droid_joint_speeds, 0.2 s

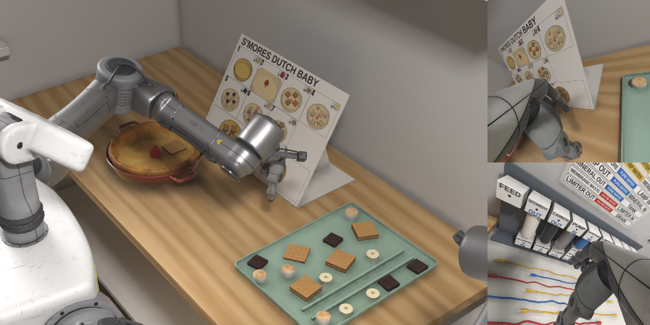R joints 64 71 -38 81 -115 80 -145, 714 -410 237, 0 0 -100, 97 -26 0, 104, tips 9 -10 133, 25 112 135, 7 113 135, -11 113 131. L joints 75 61 -81 114 53 -97 121, 666 282 103, 0 1 -100, -65 -76 0, 38, tips 12 -13 134, 16 -89 135, 7 -47 80, -11 -43 71. Torso joints 686. Base. Camera -81 -942 1163, 39 72 -57, 87 -48 -1

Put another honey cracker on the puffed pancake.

[0.01, 0.00, 0.00, 0.00, 0.00, 0.01, 0.00, 0.00, 0.000, 0.000, 0.000, 0.000, 0.000, 0.000, 0.000, 0.000, 0.000, 0.000, 0.000, 0.000, 0.14, -0.36, -0.05, -0.11, -0.08, 0.15, -0.25, 0.63, 0.000, 0.000, 0.000, 0.000, 0.000, 0.000, 0.000, 0.000, 0.000, 0.000, 0.000, 0.000, -0.004, 0.000, 0.000, 0.00]
